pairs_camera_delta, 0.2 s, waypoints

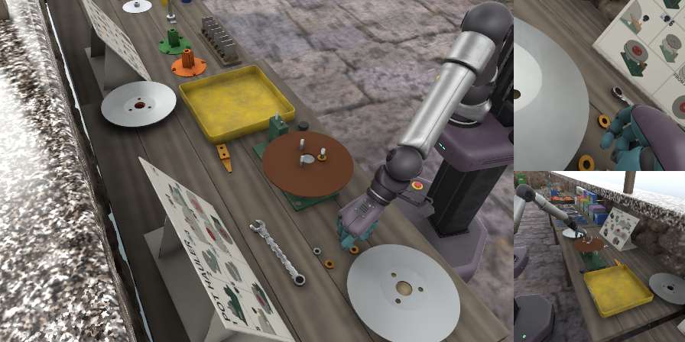R 239 180 1021, -2 69 72, -82 40 -40, 15, tips 17 25 105, 18 65 105, 6 44 73, -10 40 65, -21 39 58. Base. Camera 1674, 1 -68 -73

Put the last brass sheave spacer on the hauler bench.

position x=+1 y=-34 z=-37 rotation rx=+0.0 ry=+7.9 rz=+8.4 grip=-1 thumb thumb_x=+0 thumb_y=+0 thumb_z=+0 index index_x=-1 index_y=+3 index_z=+1 middle middle_x=+0 middle_y=+0 middle_z=+1 ring ring_x=+0 ring_y=+0 ring_z=+1 little little_x=+0 little_y=-1 little_z=+1 | base forward=+0 left=+0 turn_left=+0.0
